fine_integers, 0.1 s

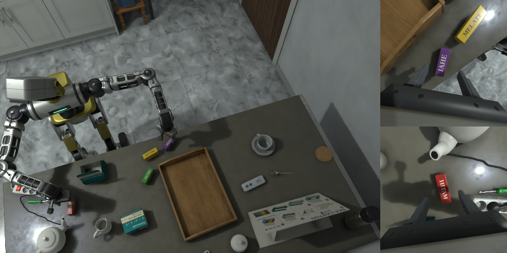R 538 -150 104, 8 -2 -100, -25 -97 0, 70. L 390 501 112, 4 -8 -100, -83 -55 1, 70. Base. Camera 1165 413 1784, -42 13 -90, 37 93 -4
53777,-15041,10368,31048,-4025,1357,6962,38967,50147,11217,27213,-14620,1163,6977,0,0,0

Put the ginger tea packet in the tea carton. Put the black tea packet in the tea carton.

53758,-15069,10346,31049,-4012,1347,6962,39105,50338,10314,27164,-14910,1131,6977,-20,-2,-2
